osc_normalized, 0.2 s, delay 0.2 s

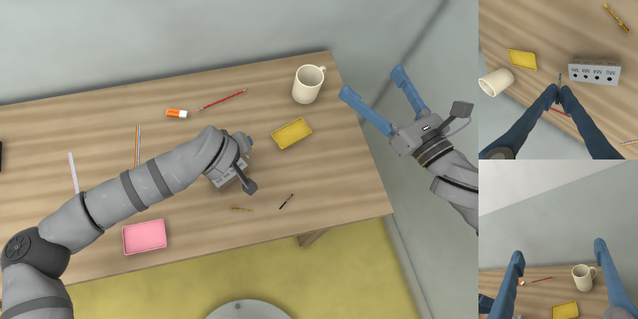R 611 -336 332, 95 30 -7, 29 -95 -14, 124. L 606 -67 123, 37 -30 -88, -16 91 -38, 5. Camera 258 13 919, 37 -8 -92, -19 -98 1

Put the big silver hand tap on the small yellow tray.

[0.000, 0.000, 0.000, 0.000, 0.000, 0.000, -1.00, 0.065, -0.143, -0.023, -0.227, 0.179, 0.325, 1.00]
